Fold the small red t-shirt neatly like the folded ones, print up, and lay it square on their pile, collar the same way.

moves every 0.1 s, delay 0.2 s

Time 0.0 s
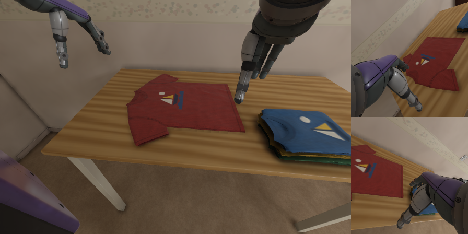C542 R536533314500600500552500586096t515488623i521606624m504606625r487607622e585496250 L444529343500600500449500414096t515512623i521394624m504394625r487393622e390534292 E530542

hold
B500500505
B501500516
B503500532
B504500548
B505500560
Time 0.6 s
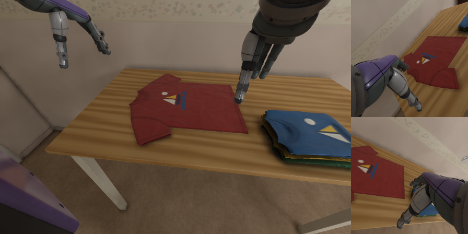C542 R536533314500600500552500586096t515488623i521606624m504606625r487607622e585496250 L444529343500600500449500414096t515512623i521394624m504394625r487393622e390534292 E530542

B506500567
B506501570
B506501569
B505500565
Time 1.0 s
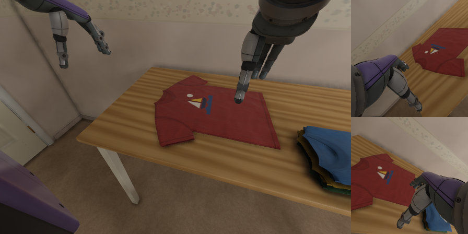C542 R536533314500600500552500586096t515488623i521606624m504606625r487607622e585496250 L444529343500600500449500414096t515512623i521394624m504394625r487393622e390534292 E530542

B504500555
B503500543
B502500527
B501500512
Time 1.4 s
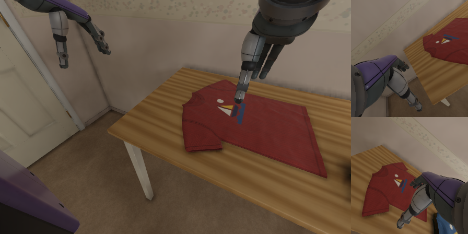C542 R536533314500600500552500586096t515488623i521606624m504606625r487607622e585496250 L444529343500600500449500414096t515512623i521394624m504394625r487393622e390534292 E530542

hold
hold
hold
hold
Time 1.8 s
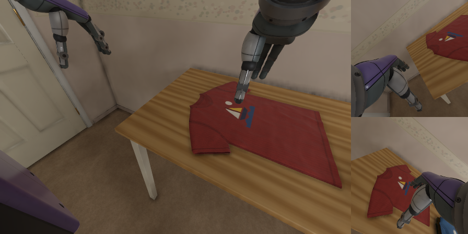C542 R536533314500600500552500586096t515488623i521606624m504606625r487607622e585496250 L444529343500600500449500414096t515512623i521394624m504394625r487393622e390534292 E530542

E498500
E481502
E451504
E418507
E394509
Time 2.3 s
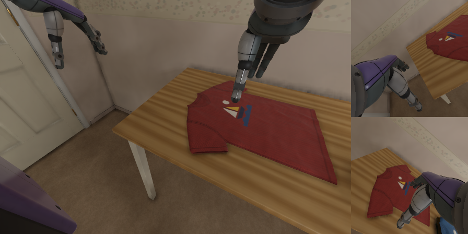C542 R530533317500600500545500589096t515488623i521606624m504606625r487607622e584496256 L436529339500600500455500411096t515512623i521394624m504394625r487393622e386534284 E526542

E388510
E403509
E434506
hold
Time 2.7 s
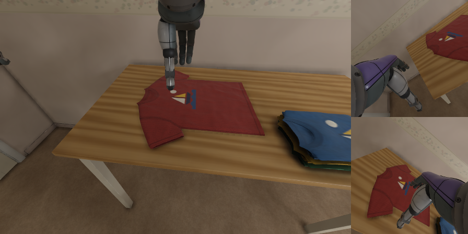C544 R495532322500600500508500600096t515488623i521606624m504606625r487607622e567495286 L399528306500600500493500400096t515512623i521394624m504394625r487393622e374533236 E504544

hold
hold
hold
hold
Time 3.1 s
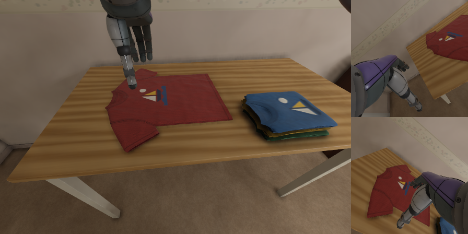C545 R479532320500600500491500600096t515488623i521606624m504606625r487607622e557495297 L388528288500600500510500400096t515512623i521394624m504394625r487393622e375533215 E494545

hold
R507500504t500501500i500499500m500499500r500499500 L506501506t500499500i500501500m500501500r500501500
R513501509i500498501m500498500r500498500 L511502512i500502501m500502500r500502500
R518502513t500505502i500497501 L515503515t500495501i500503501
R520503514t500502501i500498501m500497500r500498500 L517505517t500498501i500502501m500502500r500502500
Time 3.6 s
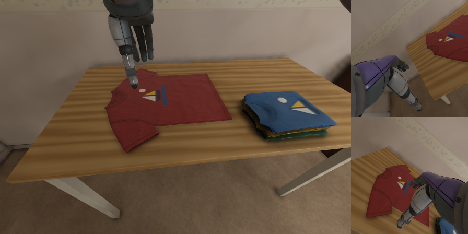C545 R482532322500600500491500600096t515489623i521604625m504606625r487606622e560496297 L390528291500600500510500400096t515511623i521396625m504395625r487394622e375530215 E494545

R523503514m500498500 L519506519
R524504515t500501500i500498500m500498500r500498500 L520506520t500499500i500501500m500503500r500503500
R525506516t500504501r500498500 L521507521i500501500r500502500
R525507517t500510502i500495501m500498500r500497500 L521509522t500498500i500501500r500502500
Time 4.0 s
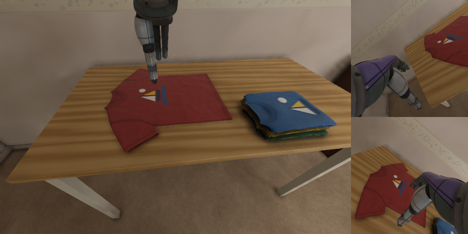C545 R490533327500600500491500600096t515491624i521602625m504603625r488604622e566498297 L397530297500600500510500400096t515509624i521397625m504396625r488396622e375524216 E494545

R527508518t500502500i500499500m500499500 L522510524t500496501i500502500m500501500r500502500
R527510518t500507501i500496501m500497500r500496500 L523512524t500497500i500503500m500503500r500503500
R527512518t500497499i500500499r500498500 L522513524t500495501m500501500r500503500
R527513518t500502500i500498500r500496500 L522514524t500490501i500505501m500503500r500504500
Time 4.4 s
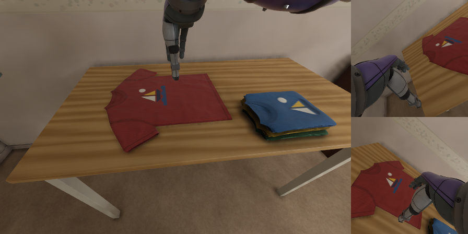C545 R503537335500600500490500600087t515498625i521598626m504601625r488600622e578504295 L407535308500600499510499400090t515505625i521401626m504399625r488399622e377509220 E494545

R527514517t500515501i500492501m500495500 L522516524t500499500i500501500m500501500
R528515517t500502499i500497500r500496500 L522518525t500492501i500505501m500503500r500504500
R526516516t500498499i500500499m500499500 L520518524t500502499i500500499r500502500
R525517516t500502500i500498500m500497500r500496500 L520518523t500498500i500501500r500503500
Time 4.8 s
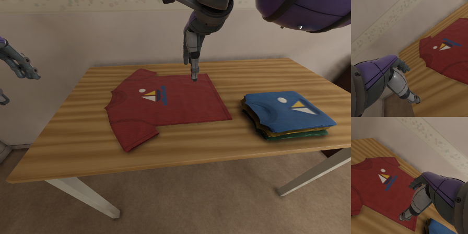C545 R513542342500600500491500600075t515505626i521593626m504597625r488597622e585508293 L416541317500600499510499400082t515499625i521404626m504401625r488403621e380501227 E494545

R524518515500499500500t500499499i500500499r500498500e516509492 L519519522t500485500i500508501m500506500
R524519515t500503500i500498500m500499500r500496500 L518520522t500499499i500503500m500505500r500504500e512493527
R523520514t500515499i500491500m500495500 L517522522m500505500e512497528
R522521513t500501500i500496500m500495500r500496500 L516522522t500506499i500499499m500504500r500504500
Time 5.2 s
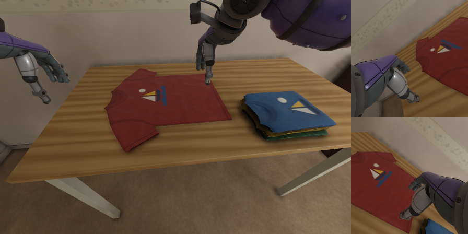C545 R524550348500600500490500599074t515504625i521592626m504594625r488593622e592514290 L425549327500600499510499400069t515491625i521409626m504406625r488406621e386494238 E494545

R520519512t500499500m500495500 L515521520t499500500i500499500m500501500
R519519511t500501500i500498500r500496500 L514521518t500491500i500503500m500502500r500503500
R518519510t500499500i500499500m500497500 L513521518t500498500i500501500m500502500
R516519509i500498500 L511520517t500498500i500503500m500505500r500504500
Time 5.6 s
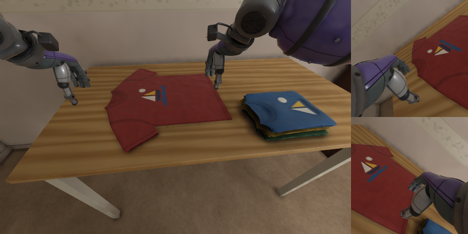C545 R533558354500600500490500599066t515507625i521588625m504589625r488589622e598518287 L432558336500600500510500400071t515495624i521409626m504410625r488410621e392492250 E494545

R515521508t500500499m500499500r500498500 L510521516i500503500
R514522507t500510499i500495500m500498500r500497500 L510521514t500498500m500505500r500504500
R512523507t500502500i500497500m500496500 L508521513i500503500e506513518
R510522506t500508500i500494500m500495500r500497500 L507522511t500496500i500503500m500504500r500503500e501519515
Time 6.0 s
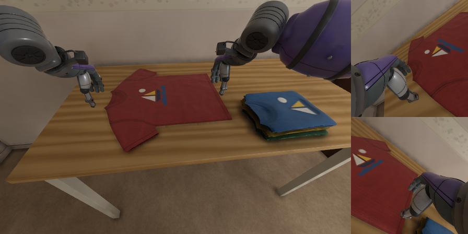C545 R540567358500600500489500599062t515509625i521585626m504587625r488586622e601523285 L436567343500600500510500400064t515492624i521412626m504414625r488414621e397493259 E494545

R509522505t500498500i500499500m500498500 L505522510i500504500e500523515
R508520504t500502500i500499500r500497500 L505520509t500497500i500504500m500503500r500503500e500520512
R507517503t500498500m500498500 L504517507i500504500e502514510
R505515502 L503515506t500494500m500502500e503510508
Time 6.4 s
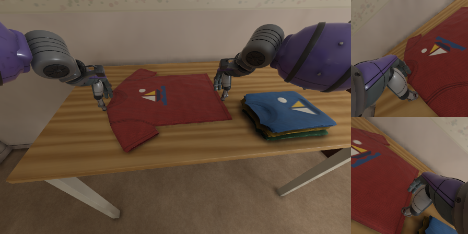C545 R545577360500600500490500599052t515515624i521581626m504583625r488583622e602527284 L440577348500600500510500400056t515488624i521416626m504418625r488417621e399500267 E494545

R503509502 L502509504t501488499i500505500m500504500
Rt500499500 Lt500501500i500501500m499500500
Lt500504500m500499500
hold
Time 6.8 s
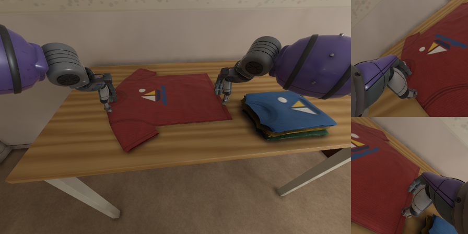C545 R546582361500600500490500599052t515514624i521581626m504581625r488581622e603529283 L441582350500600500510500400044t515480624i521421626m504422625r488419621e400505270 E494545

hold
R500502500 L500502500
R500503499 L500504499
R500505499 L500505499
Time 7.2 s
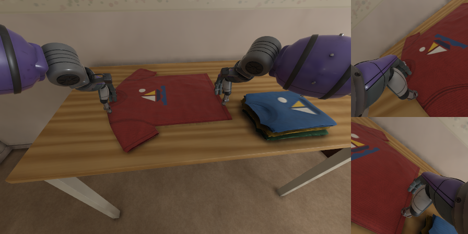C545 R546582361500600500490500599052t515513624i521581626m504581625r488581622e603529283 L441582350500600500510500400051t515486624i521420626m504420625r488419621e400505270 E494545

R500506499 L501505500
R500506500 L501506500
R500506500 L501507500e498509502
R500507500 L501507499e496512501
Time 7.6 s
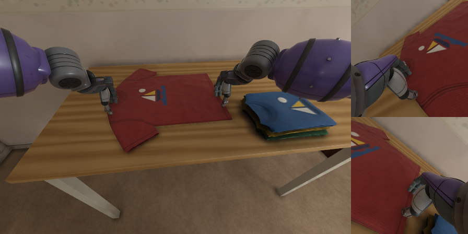C545 R546584361500600500490500599052t515513624i521581626m504581625r488581622e603530283 L441584350500600500510500400051t515486624i521420626m504420625r488419621e400506271 E494545

R500507499 L500507499e497510501
R500507499 L501507500e499505501
R500506499 L501506500e500503501
R500506500 L501505500e500503501
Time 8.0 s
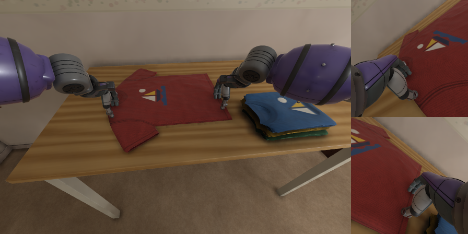C545 R546587361500600500490500599052t515513624i521581626m504581625r488581622e603531283 L441587350500600500510500400051t515486624i521420626m504420625r488419621e399510271 E494545

R501504500 L500504500
L500502500
R500501500
hold
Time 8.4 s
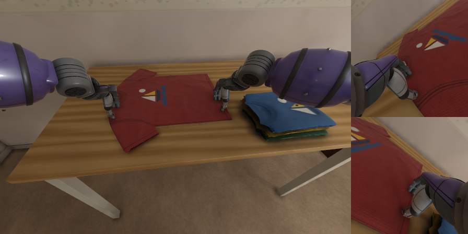C545 R546589360500600500490500599052t515513624i521581626m504581625r488581622e603532283 L441589350500600500510500400051t515486624i521420626m504420625r488419621e399511272 E494545

hold
L500500500
R500501500 L500501500
R500502500 L500502500
R500502500 L500502500
hold
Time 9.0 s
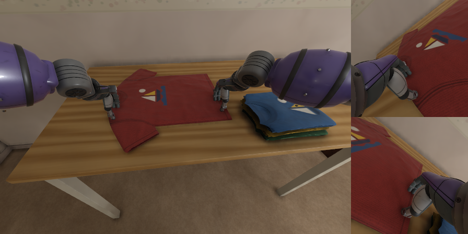C545 R546589361500600500490500599052t515513624i521581626m504581625r488581622e603532283 L441590350500600500510500400051t515486624i521420626m504420625r488419621e399511272 E494545

Ri500499500
hold
Rm500499500
Rt500502500i500498500m500497500r500498500 Lt500499500r500503500
Rt500508500i500496500m500498500r500494500 L500501500t500494500i500503500m500502500r500506500
R500501500t501516498i500492499m500496499 Lt500489499i500506499m500503499
Rt501519497i500489499m500495499r500495500 Lt501487498i500508499m500504499r500504500
Rt501513497m500494499r500495500 Lt501487498i500509499m500505499r500504500
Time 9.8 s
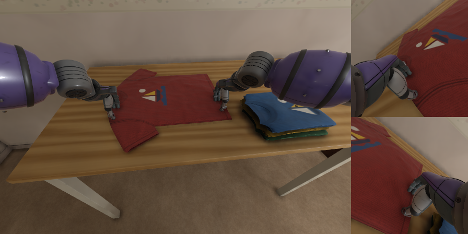C545 R546590361500600500490500599046t515517625i521578626m504579625r488577622e603532283 L441590350500600500510500400048t515484624i521421626m504420625r488423622e399511272 E494545

R500501500t500504499m500495500r500494500 Lt500493499m500504500r500505500
Rt500499501r500495500 Lt500498500m500504500r500505500
Rt499495502i500501500r500498500 Lt499501501r500505500
Rt499492502i500503501m500501501r500503500 Lt500502501m500502501
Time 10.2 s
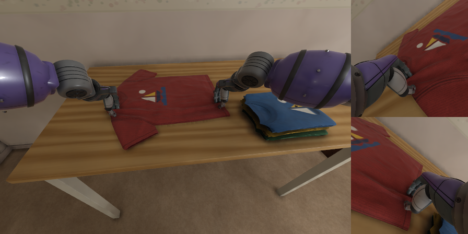C545 R546590361500600500490500599024t516532622i521569625m504572624r488571622e603532283 L441590350500600500510500400028t516471623i521430625m504426624r488428622e399511272 E494545

Rt499490502i500505501m500503501r500505500 Lt500503501r500503500
Rt500490501i500505501r500505500
Rt500492500i500505500 Lm500501500r500502500
Rt500494500m500502501
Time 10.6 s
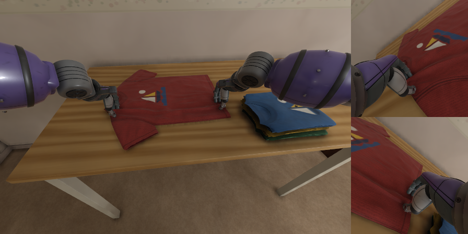C545 R546590361500600500490500599034t515524624i521572625m504573625r488573622e603532284 L441590350500600500510500400029t516473624i521430625m504428625r488433621e399511272 E494545

Rt500496500 Lt500502500
Rt500501500i500499500m500499500r500498500
Rt501509499i500496499r500494500 Li500499500r500498500
Rt501518497i500491499m500496499 Lt500503500i500498500m500499500r500495500
Rt502525494i500487497m500494498 Lt500503501i500497501r500493500
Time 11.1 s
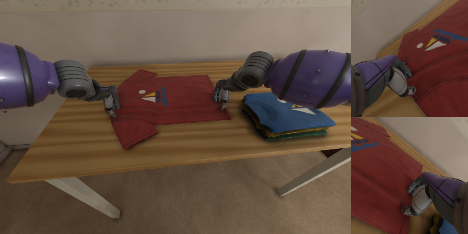C545 R546590361500600500490500599042t515517624i521575625m504574625r488575622e603532284 L441590350500600500510500400030t515475624i521431625m504429625r488434621e399511272 E494545

Rt502523493i500487497m500492498r500497500 Lt500501501i500500501m500501501r500497500
Rt501513496i500491498m500494499r500496500 Lt500496500i500501500m500501500r500503500
Rt500500501i500498500m500496500r500495500 Lt500489498i500504499m500503499r500505500
Rt499493504i500501502m500498501r500495500 Lt500489498i500505499m500504499r500505500
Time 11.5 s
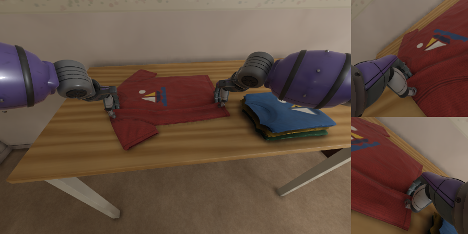C545 R546590360500600500490500599009t517541619i521562623m504568623r488569622e603533283 L441590350500600500510500400034t515477624i521429625m504428625r488428622e399511272 E494545

Rt499493504i500502502 Lt500491498
Rt499492503i500503502m500501501r499500500 Lt501492498i500505499m500503500r500502500
Rt499490502i500505501m500503501r500504500 Lt500496499m500502500r500502500
Rt499488502i500507501m500504501r500506500 Lt500500501i500502500r500502500
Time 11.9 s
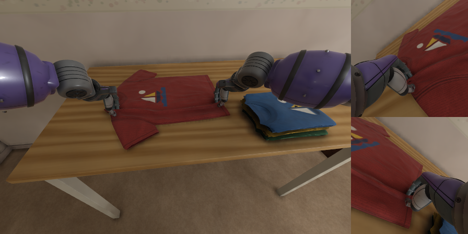C545 R546590361500600500490500599009t516539621i521561624m504564624r488563622e603532283 L441590350500600500510500400019t515467623i521433624m504432624r488434622e399511272 E494545

Rt499490502 Lt499504501i500499501r500502500
Rt499492502i500505501m500503501 Lt500504501r500502500
Rt500496501i500502501m499500501r500499500 Lt500503501
Lt500503501r499500500
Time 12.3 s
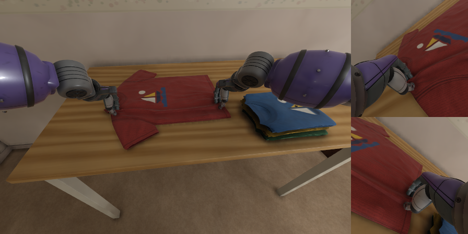C545 R546590361500600500490500599024t515528624i521566625m504567625r488568622e603532283 L441590350500600500510500400015t516465623i521436624m504434625r488436621e399511272 E494545

Rt500503500i500498500m500498500r500497500 Lt500504502i500500501m500501501r500498500
Rt501507499i500497499r500494500 Lt500499500m500500501r500501500
Rt501516496i500492498m500496498 Lt501492498i500504499m500502500
Rt502523493i500488497m500494498 Lt501487496i500507498m500504499r500503500
Rt502522492i500488497m500493498r500498500
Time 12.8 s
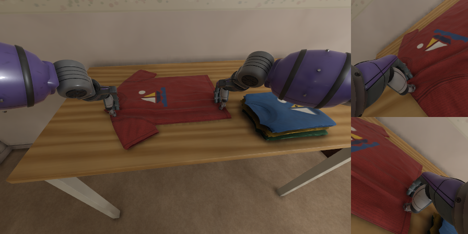C545 R546590361500600500490500599025t515527625i521566625m504567625r488565622e603532284 L441590350500600500510500400019t515469624i521436625m504434625r488437622e399511272 E494545

Rt502518492i500489496m500493498r500498500 Lt501490497i500506499m500504499
Rt502516493i499489496m500494498r500497500 Lt501490497i500506498m500504499r500501500
Ri499488496m500495499 Lt501485494i500509497m500505498r500502500
Rt502519490i499485494m501494498r500498500 Lt502482492i499513495m500506498
